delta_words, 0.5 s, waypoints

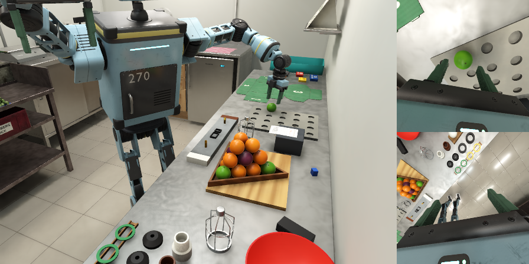R -273 91 544, 5 100 -7, -83 0 -56, 110. L 417 524 1363, -8 100 3, 51 7 -85, 66. Base. Camera 608, 0 47 88, 100 0 0

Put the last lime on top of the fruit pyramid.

L left 1 down 24 tipaway 0 close 3 B500500500
